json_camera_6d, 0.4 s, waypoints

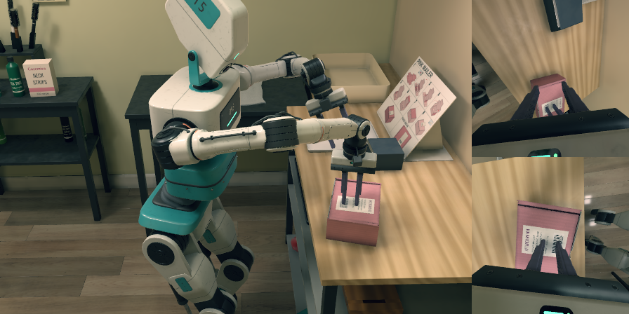R 357 135 1569, 5 86 52, -96 -9 25, 27. L 357 -54 1679, 41 89 19, 87 -32 -36, 60. Base. Camera 1031, -3 -85 -52
{"right": {"position": [0.357, 0.135, 1.569], "rotation": [-0.263, 0.509, -0.820, -0.964, -0.095, 0.250], "gripper": 0.027}, "left": {"position": [0.357, -0.054, 1.679], "rotation": [0.262, -0.316, 0.912, 0.874, -0.323, -0.363], "gripper": 0.060}, "base": [0.000, 0.000, 0.000]}

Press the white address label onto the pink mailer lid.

{"right": {"position": [0.357, 0.141, 1.574], "rotation": [-0.262, 0.513, -0.818, -0.963, -0.088, 0.253], "gripper": 0.027}, "left": {"position": [0.367, -0.069, 1.694], "rotation": [0.258, -0.288, 0.922, 0.898, -0.282, -0.339], "gripper": 0.060}, "base": [0.000, 0.000, 0.000]}
